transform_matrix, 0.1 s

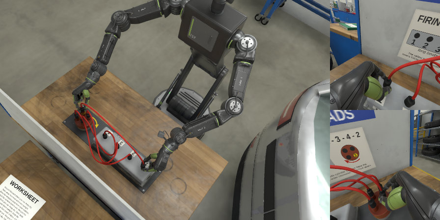R 733 -256 151, 51 57 -65, 78 -62 7, 5, tips 17 32 124, 16 58 125, 7 45 63, -10 43 56, -22 42 50. L 750 189 144, 47 -55 -68, -75 -66 1, 7, tips 16 -31 124, 16 -61 126, 6 -45 63, -10 -43 56, -22 -42 51. Base. Camera 1089 399 1369, -45 -23 -86, -63 77 12
right matrix: 0.366 0.779 0.509 0.733 0.538 -0.623 0.567 -0.256 0.760 0.067 -0.647 0.151; gripper: 0.005; thumb: 0.017 0.032 0.124; index: 0.016 0.058 0.125; middle: 0.007 0.045 0.063; ring: -0.010 0.043 0.056; little: -0.022 0.042 0.050
left matrix: 0.453 -0.755 0.475 0.750 -0.512 -0.656 -0.555 0.189 0.730 0.008 -0.683 0.144; gripper: 0.007; thumb: 0.016 -0.031 0.124; index: 0.016 -0.061 0.126; middle: 0.006 -0.045 0.063; ring: -0.010 -0.043 0.056; little: -0.022 -0.042 0.051
base: 0.000 0.000 0.000

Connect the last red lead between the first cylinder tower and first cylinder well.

right matrix: 0.369 0.779 0.506 0.732 0.539 -0.623 0.567 -0.255 0.757 0.064 -0.650 0.148; gripper: 0.000; thumb: 0.019 0.062 0.111; index: 0.022 0.030 0.110; middle: 0.007 0.044 0.063; ring: -0.010 0.042 0.056
left matrix: 0.454 -0.755 0.473 0.751 -0.511 -0.656 -0.556 0.188 0.730 0.011 -0.684 0.144; gripper: 0.000; thumb: 0.020 -0.062 0.111; index: 0.021 -0.031 0.110; little: -0.021 -0.042 0.051
